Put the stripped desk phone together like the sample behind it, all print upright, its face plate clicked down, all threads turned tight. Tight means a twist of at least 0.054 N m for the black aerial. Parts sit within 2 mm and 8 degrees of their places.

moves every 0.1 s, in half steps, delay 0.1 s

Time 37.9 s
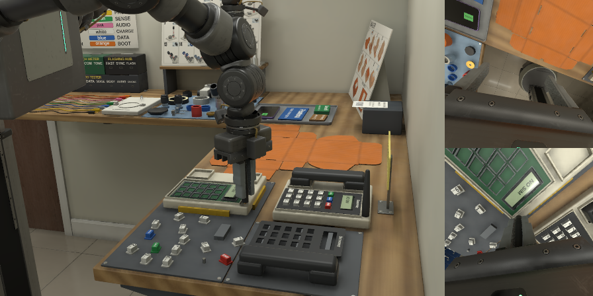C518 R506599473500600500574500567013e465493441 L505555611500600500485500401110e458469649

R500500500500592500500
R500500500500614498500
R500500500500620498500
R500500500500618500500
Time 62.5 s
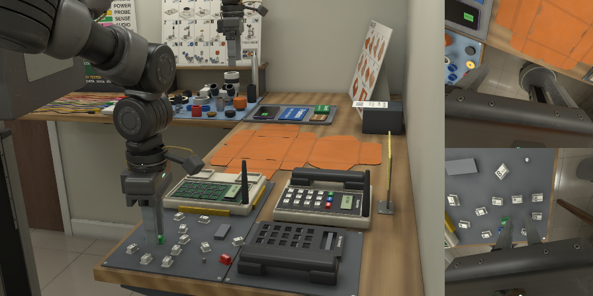C518 R466603440500600500484500401024e439502395 L505555612500600500485500401110e458469649

R503484507500498500500
R507472516500494500500
R514482530500492500500
R518502537500492500500
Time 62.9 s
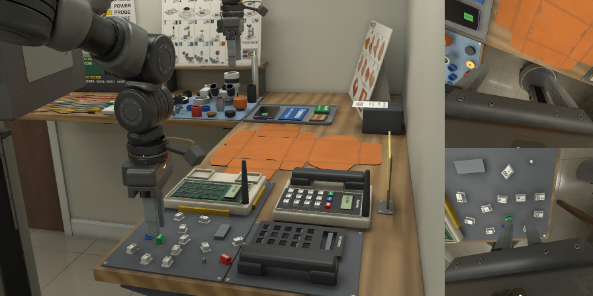C518 R467599442500600500487500401024e439500396 L505555611500600500485500401110e458469649

R514518528500494500500
R507522512500494500500
R501516502
hold
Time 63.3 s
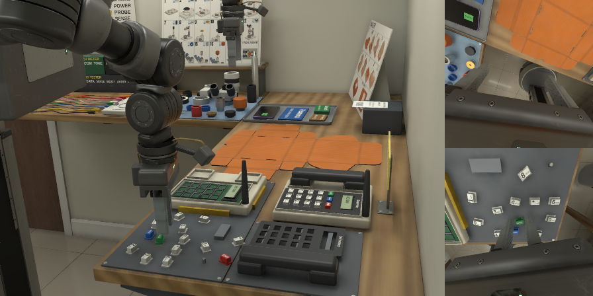C518 R469603447500600500492500400024e444502401 L505556612500600500485500401110e458469649

hold
hold
R500492500500472500490
R498486500500440500500
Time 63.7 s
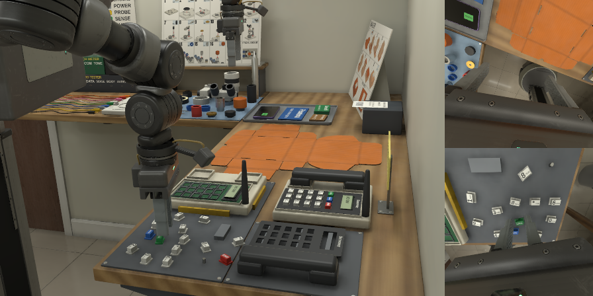C518 R469603447500600500494500400024e444502401 L505555612500600500485500401110e458469649

R496480499500416500500e498476501
R494480499500404500500e497472503
R490488500500398500500e496482499
R486502499500396500500e495496495
